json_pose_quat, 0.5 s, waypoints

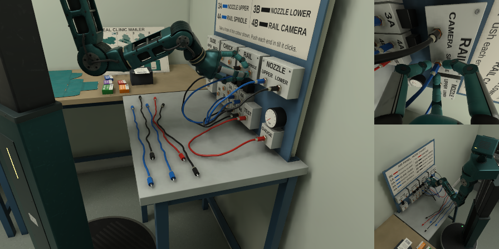R 412 -385 225, 63 -73 -26, -23 -49 84, 27, tips 0 -21 153, 20 11 152, -18 11 152. Base. Camera -360 -697 444, 73 50 -46, 57 -82 2
{"arm": {"position": [0.412, -0.385, 0.225], "rotation": [0.499, 0.789, 0.078, 0.350], "gripper": 0.027, "thumb": [0.000, -0.021, 0.153], "index": [0.020, 0.011, 0.152], "middle": [-0.018, 0.011, 0.152]}, "base": [0.000, 0.000, 0.000]}

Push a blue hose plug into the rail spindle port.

{"arm": {"position": [0.408, -0.384, 0.222], "rotation": [0.518, 0.740, 0.117, 0.413], "thumb": [0.000, -0.022, 0.152], "index": [0.019, 0.011, 0.152], "middle": [-0.018, 0.010, 0.152]}}
